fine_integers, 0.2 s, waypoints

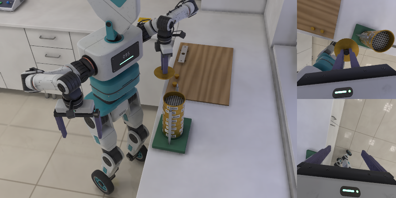R 398 -501 353, 0 0 -100, -79 -62 0, 128. L 349 65 307, 0 1 -100, 79 -61 0, 21. Base. Camera 1128 -915 1265, -49 54 -68, 75 66 -3
39768,-50091,35285,28235,-13767,55,12800,34921,6523,30727,-28186,-13763,-59,2104,0,0,0

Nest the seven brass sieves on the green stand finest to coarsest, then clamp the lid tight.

39773,-50096,35293,28252,-13772,40,12800,37592,1537,32281,-28269,-13811,-45,1190,-1,-3,-3
